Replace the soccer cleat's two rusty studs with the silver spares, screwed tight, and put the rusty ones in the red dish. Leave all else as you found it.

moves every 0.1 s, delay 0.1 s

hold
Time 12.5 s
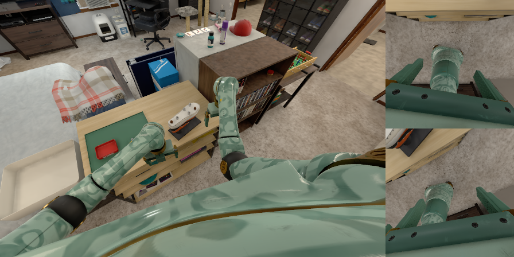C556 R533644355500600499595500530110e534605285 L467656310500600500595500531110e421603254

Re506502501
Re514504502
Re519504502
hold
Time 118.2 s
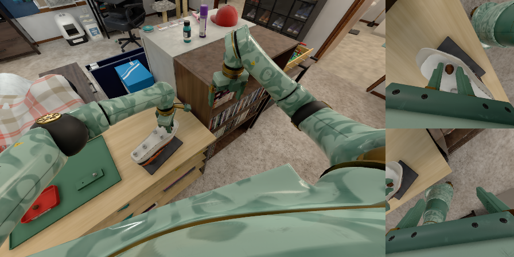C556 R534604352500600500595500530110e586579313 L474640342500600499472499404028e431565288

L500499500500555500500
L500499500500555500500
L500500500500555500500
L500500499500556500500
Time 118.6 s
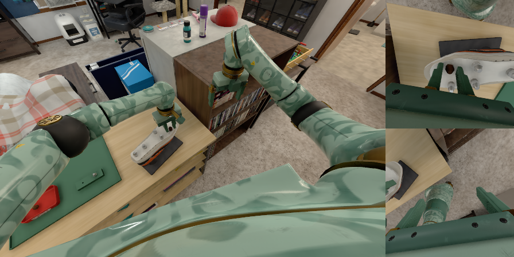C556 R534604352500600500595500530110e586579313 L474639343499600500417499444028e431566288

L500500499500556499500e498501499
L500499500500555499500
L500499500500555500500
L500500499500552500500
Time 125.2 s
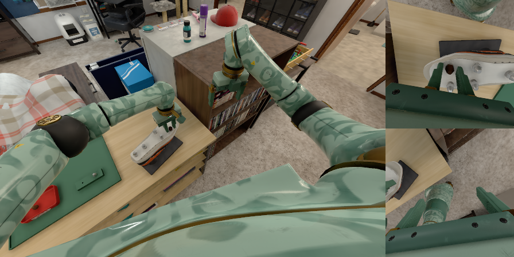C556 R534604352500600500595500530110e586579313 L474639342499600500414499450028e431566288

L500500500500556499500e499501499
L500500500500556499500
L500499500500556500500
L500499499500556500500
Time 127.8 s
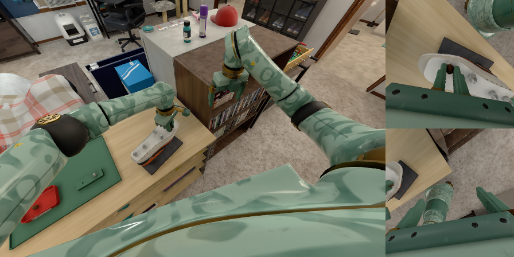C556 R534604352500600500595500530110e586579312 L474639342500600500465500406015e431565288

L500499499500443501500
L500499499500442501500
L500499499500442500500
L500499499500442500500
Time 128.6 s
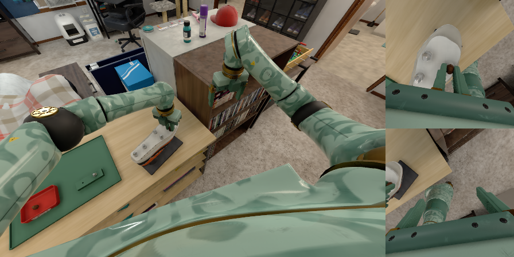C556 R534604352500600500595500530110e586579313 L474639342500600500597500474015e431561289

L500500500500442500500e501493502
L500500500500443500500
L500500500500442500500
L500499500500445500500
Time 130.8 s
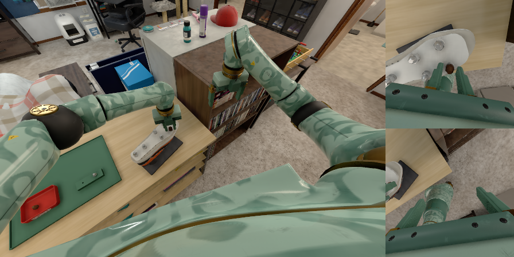C556 R534604352500600500595500530110e586579313 L474639342500600500599500517028e431560290

L500500500500555500500
L500499500500555500500
L500499499500555500500e500503499
L499500499500556500500
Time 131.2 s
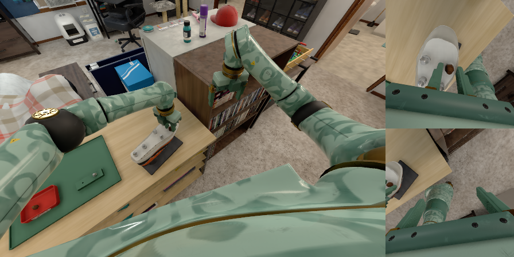C556 R534604352500600500595500530110e586579313 L474639342500600500580500441028e431562289

L500500500500555500500
L500500500500555500500
L500500500500556500500
L500500499500555500500e500501500
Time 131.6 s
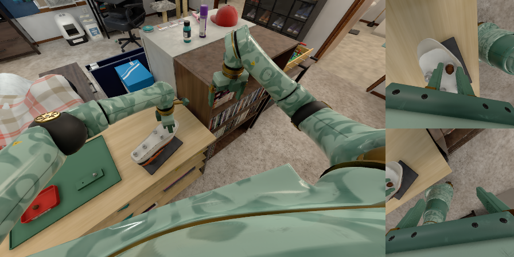C556 R534604352500600500595500530110e586579313 L474639342500600500513500401028e431564288

L500499500500555500500
L500499500500555500500
L500500500500555500500
L500500500501555500500
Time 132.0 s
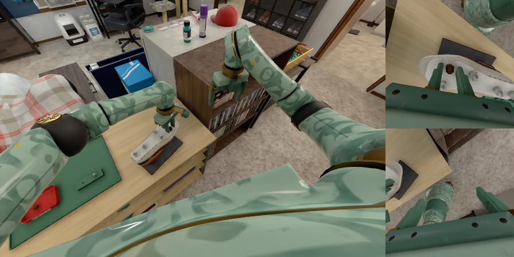C556 R534604352500600500595500530110e586579313 L474639343500600499437499422028e431565288

L500500499500556500500
L500499499500556500500e499501499
L500499500500555500500
L500499500500555500500
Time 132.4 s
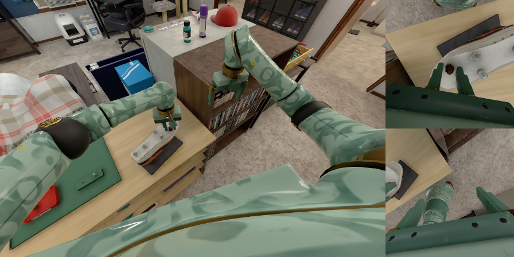C556 R534604352500600500595500530110e586579313 L474639342499600500400499491028e431567287

L500500499500555499500
L500500499500552499500
L499500500500533500500
L500499500500512500500
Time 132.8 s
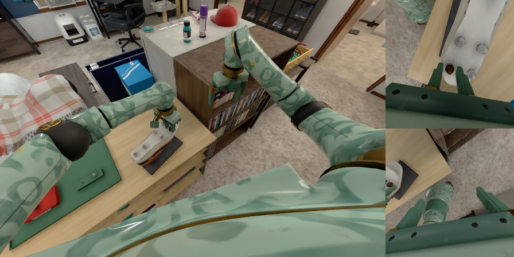C556 R534604352500600500595500530110e586579313 L474639342500600500424500565028e431568287

L501499500500502500500
L500500500500500500472
hold
hold
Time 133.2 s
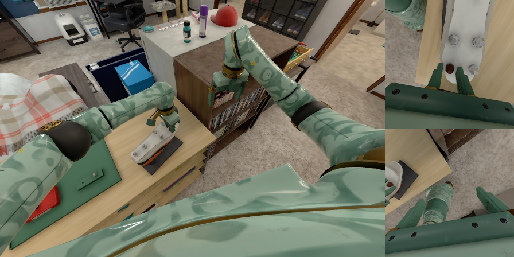C556 R534604352500600500595500530110e586579313 L474639343500600500431500573028e431569287

L500499499
hold
hold
hold
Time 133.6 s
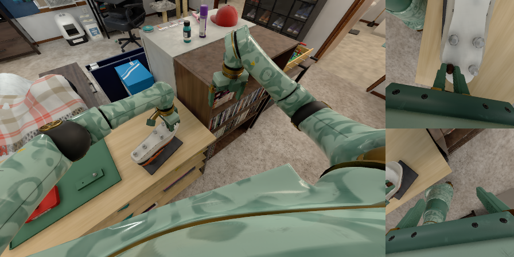C556 R534604352500600500595500530110e586579313 L474639343500600500431500572015e431569287

hold
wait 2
L500500500500478500500e499496501
L500500500500456500500
L500500500500447500500
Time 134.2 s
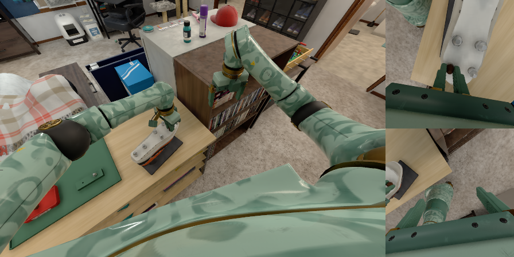C556 R534604352500600500595500530110e586579313 L474639343500600500418500557015e431568287

L500500500500447501500
L500500500500446501500
L500500500500446500500
L500500499500446500500e499495502
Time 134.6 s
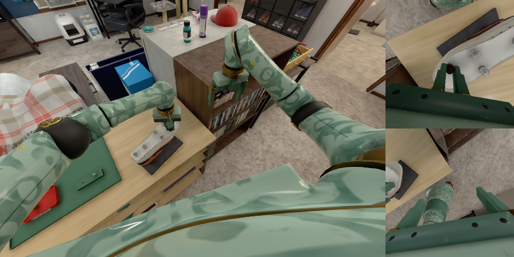C556 R534604352500600500595500530110e586579313 L474639343500600500402500483015e431567287

L500500499500446501500
L500500499500446501500
L500500499500446500500
L500500499500446500500
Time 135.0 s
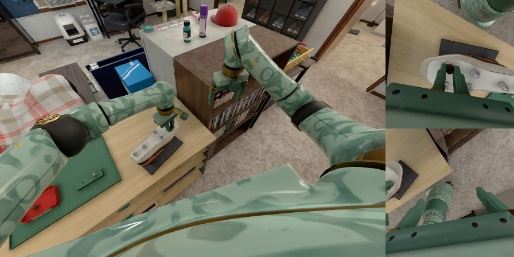C556 R534604352500600500595500530110e586579313 L474639342500600500443500418015e431565288

L500500499500446500500
L500500499500446500500e501494503
L500500499500446500500
L500500499500446500500
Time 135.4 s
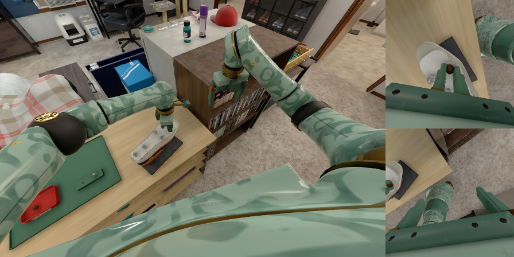C556 R534604352500600500595500530110e586579313 L474639343500600500517500402015e431564288

L500500499500446500500
L500500499500446500500
L500499499500446500500
L500499499500446500500e501493503
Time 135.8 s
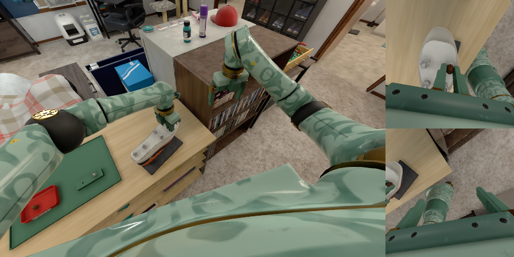C556 R534604352500600500595500530110e586579313 L474639342500600500582500443015e431562289

L500499499500446500500
L500499499500446500500
L500498499500446500500
L500498499500446500500
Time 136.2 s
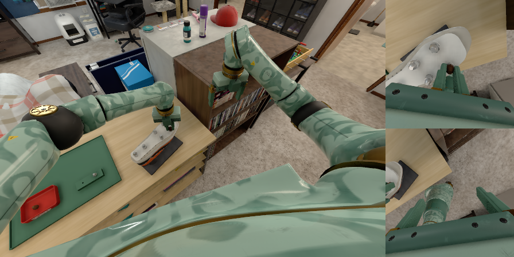C556 R534604352500600500595500530110e586579312 L474639342500600500599500517015e431560290

L500498499500446500500e501491503
L500498499500446500500
L500497499500450500500
L500497499500468500500
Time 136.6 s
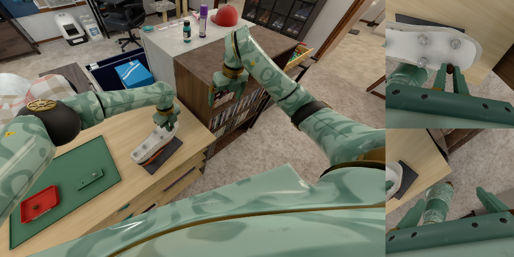C556 R534604352500600500595500530110e586579312 L474639342501600500558499582015e431557290

L500499500500488500500
L500500500500498500500
hold
hold
L500491499
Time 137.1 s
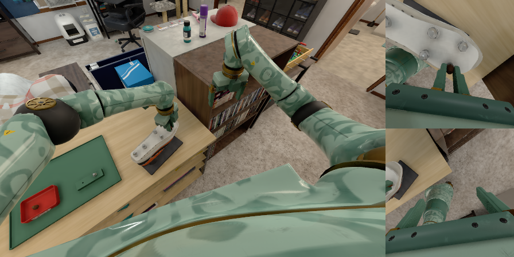C556 R534604352500600500595500530110e586579313 L474639342500600500541499591015e431556291

L499481498
L491472495500501500500
L480469490500502500500
L466479482499502500500
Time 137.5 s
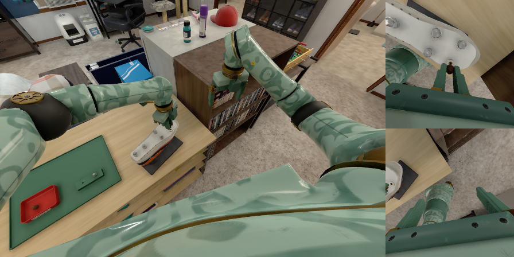C556 R534604352500600500595500530110e586579313 L474633342501600501541499591015e427552291

L455493475499502500500
L449504472499503500500
L449509472
L449512473499502500500e458500474
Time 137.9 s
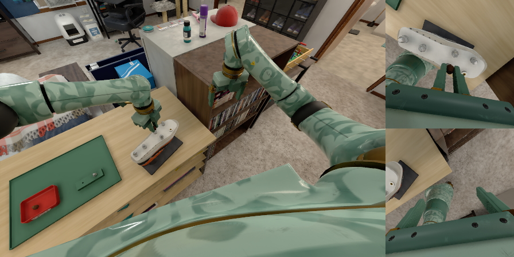C556 R534604352500600500595500530110e586579313 L459627334501600501544499590015e408546285

L449513473499502500500
L450513473499503500500
L450513472
L450513473500502501500
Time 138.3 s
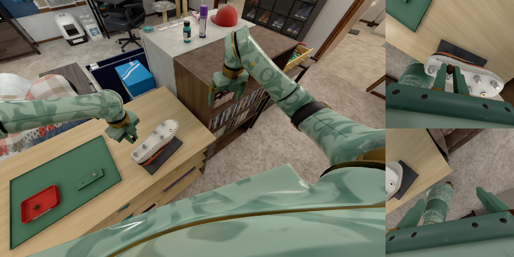C556 R534605352500600500595500530110e586580312 L435633322501600500548499588015e390547273

L451513473500503501500
L451513473
L451512474500502500500
L450513474499502500500
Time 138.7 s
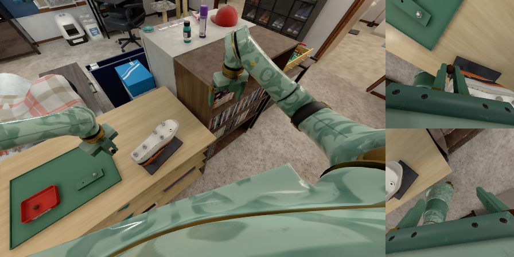C556 R534605352500600500595500530110e586579312 L414638311500600501551499586015e378549258

L451513474499503500500
L451512473500502500500
L451512473500502500500
L451513473500502500500
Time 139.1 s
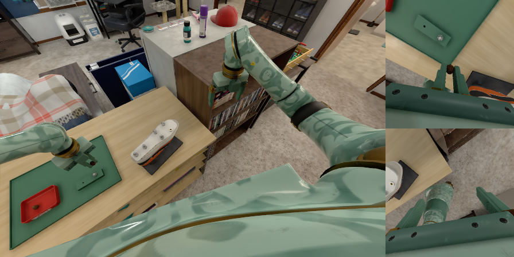C556 R534605352500600500595500530110e586579312 L394643300501600500554500584015e370550242

L451513474500502501500e493500475
L450513474500502501500e494498476
L451512474500502500500e496500479
L451512473500502500500
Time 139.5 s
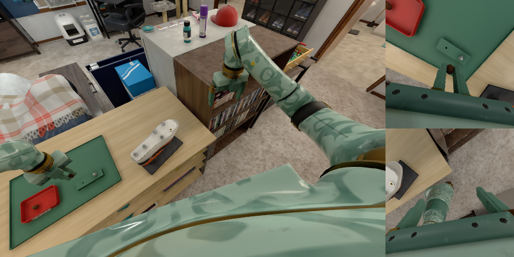C556 R534604352500600500595500530110e586579313 L373649289500600500556500583015e367550231

L451512474500503501500
L451514474500503501500
L452516475500502500500
L459520478501502500500
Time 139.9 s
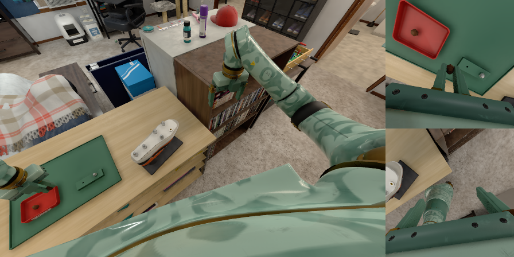C556 R534604352500600500595500530110e586579313 L352655278500600500559500581015e366553225

L468523483501503501500
L481523490500503501500
L493520497
L500512500
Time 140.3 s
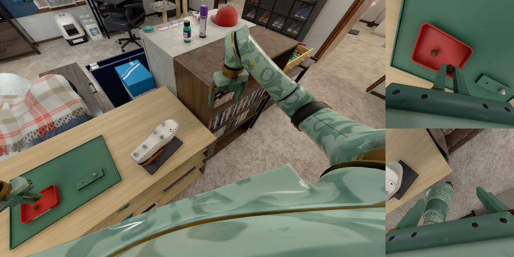C556 R534604352500600500595500530110e586579313 L338663270501600500562499579015e369559227

L501504500500501500500
hold
hold
L501505500
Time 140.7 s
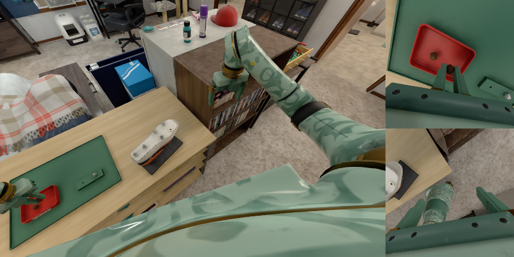C556 R534604352500600500595500530110e586579313 L338667270501600500563500578015e370562228

L501510500
L501514500
L500515500
L500513499
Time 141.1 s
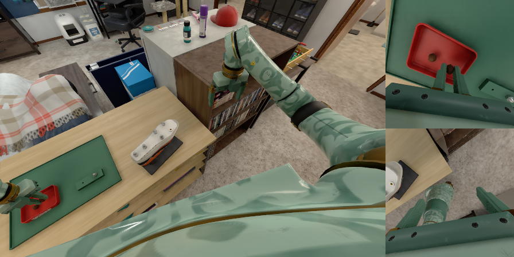C556 R534604352500600500595500530110e586579313 L338670270501600500563500578015e371565230

L500509500501500500513
hold
L500501500
hold
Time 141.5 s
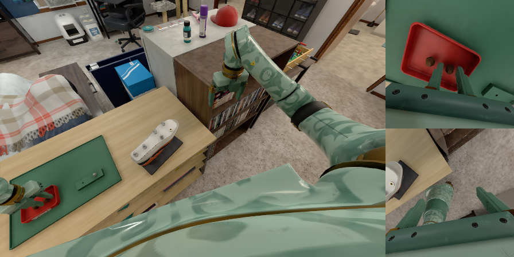C556 R534604352500600500595500530110e586579313 L338675270501600500563499578028e373569232

hold
hold
L500490499
L502480500e489479492
L510473506500502501500
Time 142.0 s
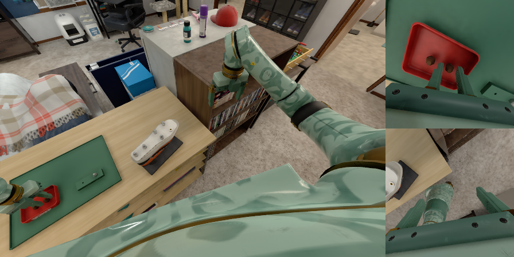C556 R534604352500600500595500530110e586579312 L338672270501600500563499578028e372568231

L521472513500505500500
L533479521500506500500
L541490525499506500500
L546498528499506500500
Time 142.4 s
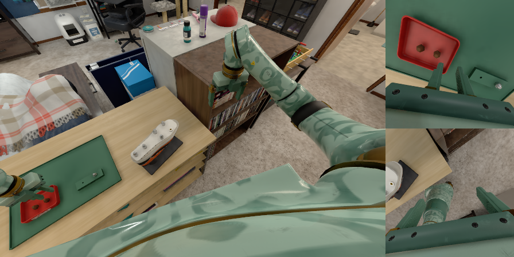C556 R534604352500600500595500530110e586579313 L348663276500600501568500573028e368557228

L545501529500506499500
L546503528500506499500e506502523
L545503527500506500500e508502526
L541503525500506500500
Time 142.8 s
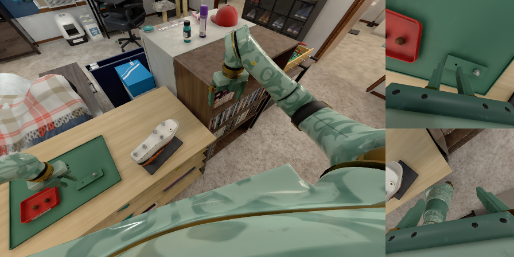C556 R534604352500600500595500530110e586579313 L367663288500600500574500567028e370557235

L534502521500506500500
L526502516500506500500
L518501511500506500500
L510500505
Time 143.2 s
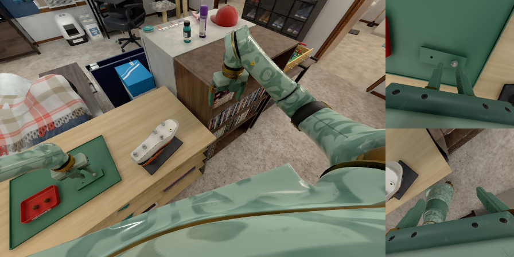C556 R534604352500600500595500530110e586579313 L380665297500600500580500561028e373559244

L504500501
hold
hold
L500506500
L500512500
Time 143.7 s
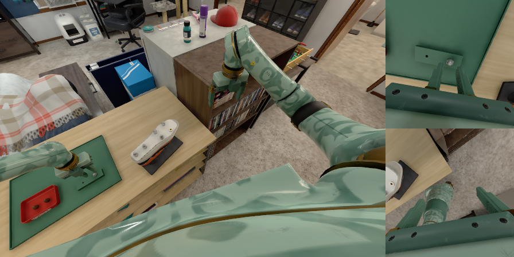C556 R534604352500600500595500530110e586579313 L382665297500600500581500559028e374560246

L500516501500499500500
L500517501
L501515500501499500500
L500510499
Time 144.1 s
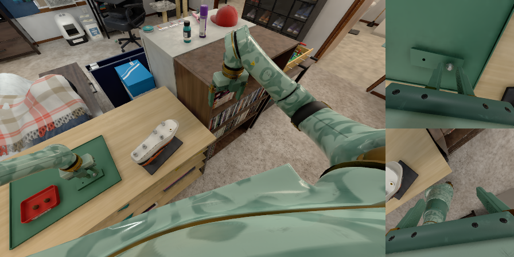C556 R534604352500600500595500530110e586579313 L382671298500600500580500560028e377564248

L500505500
L500502500500500500500
hold
L500499499500500500472
